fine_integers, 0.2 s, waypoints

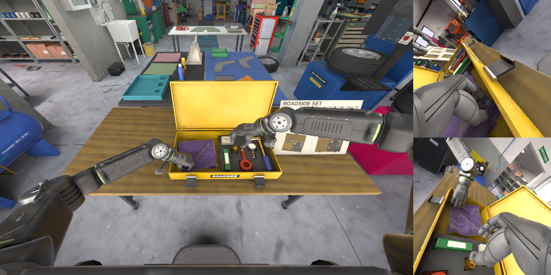R 509 -137 972, 4 8 -100, 47 88 9, 36, tips 13 15 104, 18 64 106, 4 64 105, -10 64 102, -23 66 91. L 474 94 821, 13 0 -99, 0 100 0, 7, tips 13 -23 105, 18 -43 106, 3 -43 105, -11 -40 102, -23 -43 92. Base. Head 0 48. Camera 133 -1 1422, 67 0 -74, 0 -100 0
50937,-13707,97196,7562,30266,1389,3600,1260,1509,10441,1767,6378,10565,352,6361,10519,-1021,6406,10239,-2278,6615,9142,47380,9386,82091,-10,30066,-6,740,1294,-2297,10451,1818,-4316,10557,330,-4278,10529,-1091,-3962,10246,-2328,-4329,9223,0,0,0,-11,8300

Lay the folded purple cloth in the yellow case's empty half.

50951,-13632,97228,7559,30263,1383,3600,1257,1519,10442,1784,6390,10511,291,6310,10493,-1018,6411,10235,-2339,6612,9169,47386,9493,81964,-20,30079,11,200,1286,-2375,10434,1801,-3918,10426,332,-3863,10572,-1080,-3760,10231,-2281,-4093,9207,0,11,3,-13,8300
